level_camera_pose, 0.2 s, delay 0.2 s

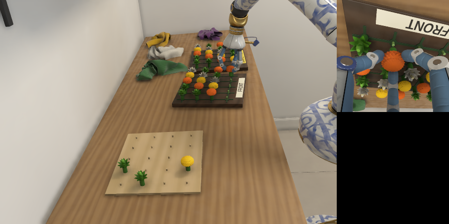R 203 576 1494, -18 98 0, -51 -10 -85, 32, tips 0 -24 147, 21 12 146, -21 13 146. Base. Camera 663, -5 45 89, 99 11 0
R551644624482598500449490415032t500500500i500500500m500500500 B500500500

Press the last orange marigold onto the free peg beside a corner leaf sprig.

R551647623482598500449490415018t500509497i489494495m512494495
